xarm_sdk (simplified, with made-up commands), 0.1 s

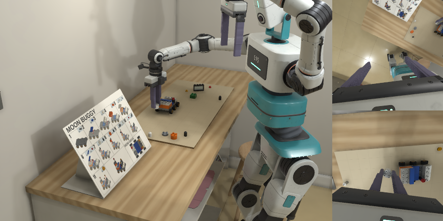R 510 -379 80, 1 -1 -100, -71 -70 0, 30. L 330 174 530, 0 0 -100, 0 -100 0, 128. Base. Camera 818 1492 923, -17 -89 -42, -98 19 0
right.set_servo_cartesian([510.1, -379.4, 79.6, 180.0, -0.5, -45.4])
right.set_gripper_position(202)
left.set_servo_cartesian([330.0, 173.8, 529.7, 180.0, 0.0, 0.0])
left.set_gripper_position(850)
base.move(0.0, 0.0, 0.0)

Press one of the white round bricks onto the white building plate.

right.set_servo_cartesian([482.8, -392.9, 108.0, 179.7, 0.0, -33.9])
right.set_gripper_position(163)
left.set_servo_cartesian([329.7, 173.7, 529.9, 180.0, 0.0, 0.0])
